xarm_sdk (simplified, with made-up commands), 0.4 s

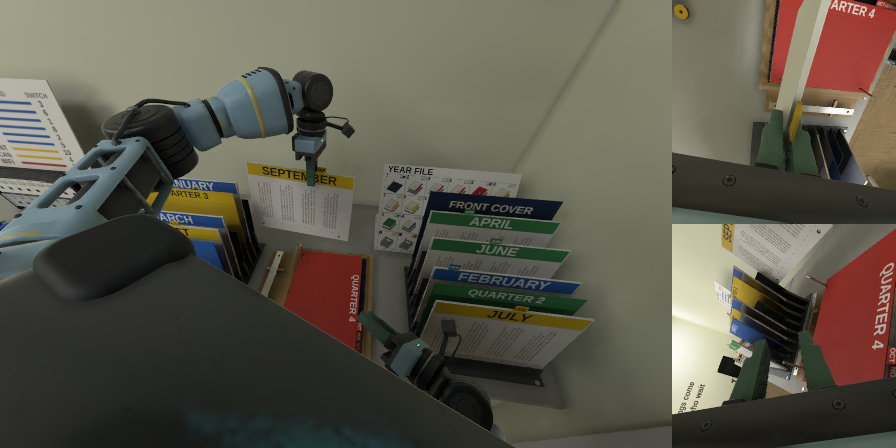R 325 90 180, 28 95 -12, 57 -27 -77, 30. L 527 359 316, -16 -2 -99, -94 -31 16, 5. Base. Head 30 45. Camera 104 41 681, 61 35 -71, 50 -87 0
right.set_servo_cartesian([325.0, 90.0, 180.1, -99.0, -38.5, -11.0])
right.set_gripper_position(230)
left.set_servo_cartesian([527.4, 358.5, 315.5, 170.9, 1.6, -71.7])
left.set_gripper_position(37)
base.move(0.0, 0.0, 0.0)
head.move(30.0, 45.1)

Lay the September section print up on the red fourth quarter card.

right.set_servo_cartesian([351.5, 89.4, 234.8, -112.3, -55.7, 4.2])
left.set_servo_cartesian([454.5, 276.2, 320.8, 171.8, 10.6, -92.1])
left.set_gripper_position(0)
